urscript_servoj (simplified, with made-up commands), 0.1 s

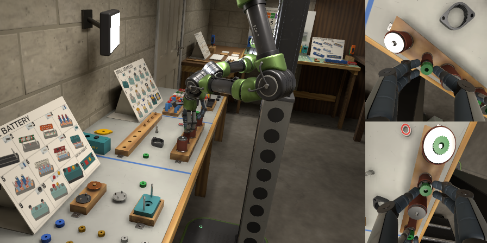R joints -52 -34 119 -23 -53 -142, 242 -69 106, -1 -2 -100, -92 -39 2, 25, tips 0 -22 146, 12 20 147, -12 20 147. L joints -31 -36 121 21 -51 145, 240 92 107, -2 2 -100, 55 -84 -3, 24, tips 0 22 145, 12 -19 147, -12 -20 146. Torso joints 836. Base. Camera -20 1394 648, 20 -91 -36, -97 -24 8
right: servoj([-0.9124, -0.5848, 2.0782, -0.4035, -0.9235, -2.4862])
right: rq_move(205)
right: set_thumb([0.000, -0.022, 0.146])
right: set_index([0.012, 0.020, 0.147])
right: set_middle([-0.012, 0.020, 0.147])
left: servoj([-0.5327, -0.6332, 2.1037, 0.3689, -0.8865, 2.5327])
left: rq_move(206)
left: set_thumb([0.000, 0.022, 0.145])
left: set_index([0.012, -0.019, 0.147])
left: set_middle([-0.012, -0.020, 0.146])
set_torso([0.836])
set_base([0.000, 0.000, 0.0000])

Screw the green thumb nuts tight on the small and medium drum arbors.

right: servoj([-0.8741, -0.5979, 2.0791, -0.3389, -0.8526, -2.5954])
right: rq_move(220)
right: set_thumb([0.000, -0.019, 0.145])
right: set_index([0.012, 0.016, 0.147])
right: set_middle([-0.012, 0.016, 0.146])
left: servoj([-0.5644, -0.6454, 2.1025, 0.3103, -0.8186, 2.6430])
left: rq_move(216)
left: set_thumb([0.000, 0.021, 0.146])
left: set_index([0.012, -0.016, 0.147])
left: set_middle([-0.012, -0.018, 0.146])
set_base([0.000, 0.000, 0.0001])
